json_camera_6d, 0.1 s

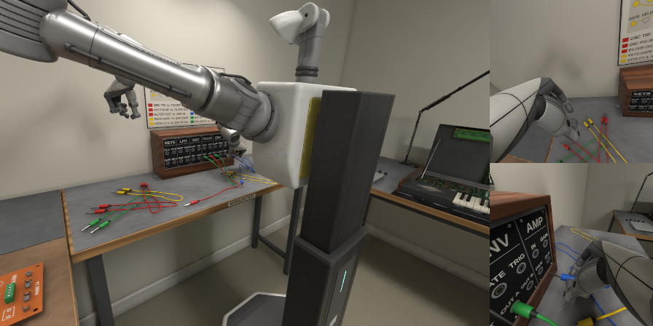R -72 -35 1256, -39 66 64, 76 -16 63, 0, tips 18 40 122, 19 62 123, 7 49 68, -11 47 60. L -405 -159 769, 4 84 54, 93 17 -33, 5, tips 17 -35 122, 19 -66 123, 7 -47 80, -11 -43 71. Base. Camera 451, 6 -95 -32
{"right": {"position": [-0.072, -0.035, 1.256], "rotation": [-0.523, -0.730, 0.441, 0.760, -0.165, 0.628], "gripper": 0.000, "thumb": [0.018, 0.040, 0.122], "index": [0.019, 0.062, 0.123], "middle": [0.007, 0.049, 0.068], "ring": [-0.011, 0.047, 0.060]}, "left": {"position": [-0.405, -0.159, 0.769], "rotation": [0.365, -0.516, 0.775, 0.930, 0.169, -0.326], "gripper": 0.005, "thumb": [0.017, -0.035, 0.122], "index": [0.019, -0.066, 0.123], "middle": [0.007, -0.047, 0.080], "ring": [-0.011, -0.043, 0.071]}, "base": [0.000, 0.000, 0.000]}

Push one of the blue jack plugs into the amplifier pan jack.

{"right": {"position": [-0.072, -0.036, 1.257], "rotation": [-0.524, -0.729, 0.441, 0.759, -0.165, 0.630], "gripper": 0.000, "thumb": [0.019, 0.052, 0.118], "index": [0.021, 0.050, 0.117], "middle": [0.007, 0.049, 0.067], "ring": [-0.011, 0.047, 0.059]}, "left": {"position": [-0.405, -0.159, 0.769], "rotation": [0.365, -0.515, 0.775, 0.930, 0.169, -0.326], "gripper": 0.005, "thumb": [0.018, -0.036, 0.122], "index": [0.019, -0.065, 0.123], "middle": [0.007, -0.047, 0.080], "ring": [-0.011, -0.043, 0.070]}, "base": [0.000, 0.000, 0.000]}
